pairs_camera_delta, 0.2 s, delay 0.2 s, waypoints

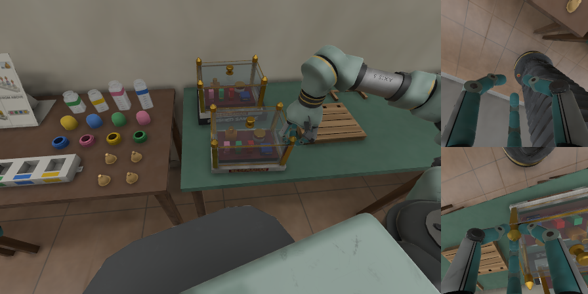R 230 -25 607, 1 62 79, -75 -52 41, 19, tips 0 -17 146, 15 8 146, -16 8 146. L -418 172 326, 0 62 79, 46 -70 55, 34, tips 0 25 146, 21 -13 147, -22 -13 147. Base. Camera 636, 0 -62 -79

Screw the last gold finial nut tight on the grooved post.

R: position x=-1 y=-1 z=-1 rotation rx=+0.0 ry=+2.0 rz=+2.6 grip=+2 thumb thumb_x=+0 thumb_y=-2 thumb_z=+0 index index_x=+1 index_y=+1 index_z=+0 middle middle_x=-1 middle_y=+1 middle_z=+0 | L: position x=+0 y=+0 z=+0 thumb thumb_x=+0 thumb_y=+0 thumb_z=+0 index index_x=+0 index_y=+0 index_z=+0 middle middle_x=+0 middle_y=+0 middle_z=+0 | base forward=+0 left=+1 turn_left=+0.0
